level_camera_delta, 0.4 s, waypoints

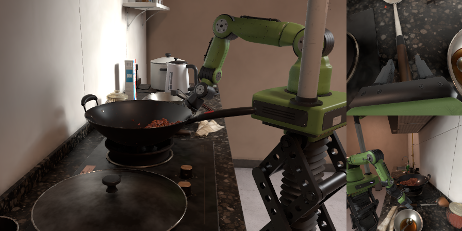R -15 436 1333, -64 76 11, 17 0 99, 56. Camera 450, 0 27 96, 100 -1 0

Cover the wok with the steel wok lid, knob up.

R512476498
